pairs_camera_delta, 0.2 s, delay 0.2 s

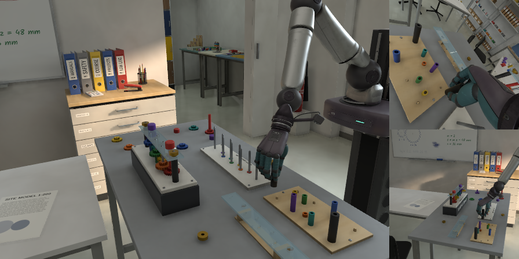R 246 139 932, 3 94 34, -59 29 -75, 12, tips 15 33 124, 21 59 125, 4 61 125, -12 55 122, -28 58 109. Base. Camera 532, -4 -94 -34

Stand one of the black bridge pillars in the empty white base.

position x=-1 y=-1 z=+3 rotation rx=-0.2 ry=+0.1 rz=-0.1 grip=-12 thumb thumb_x=+0 thumb_y=+5 thumb_z=-1 index index_x=+0 index_y=-4 index_z=-1 middle middle_x=+0 middle_y=-2 middle_z=+0 ring ring_x=+0 ring_y=+1 ring_z=+0 little little_x=+0 little_y=+0 little_z=+0 | base forward=-2 left=-26 turn_left=+0.0
